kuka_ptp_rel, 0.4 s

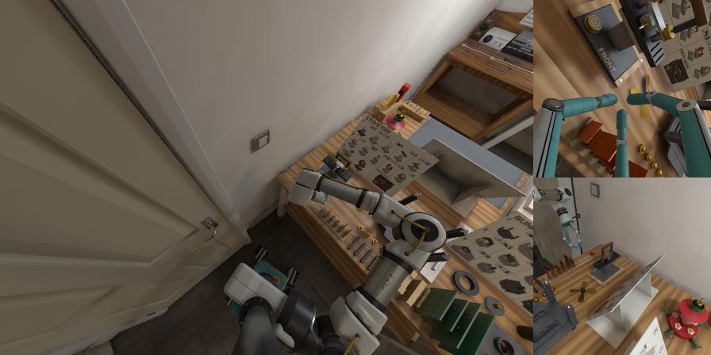R joints 112 14 -104 108 -116 99 -7, 576 -27 156, 63 -33 -71, 1 -90 43, 15, tips 0 -14 200, 12 7 199, -12 7 199. Torso joints 289. Base. Camera 107 32 995, 39 26 -88, 54 -84 0

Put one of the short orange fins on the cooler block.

PTP_REL {A1 -6.53, A2 6.81, A3 4.61, A4 0.79, A5 8.07, A6 -1.21, A7 15.19}
GRIP(15.5)
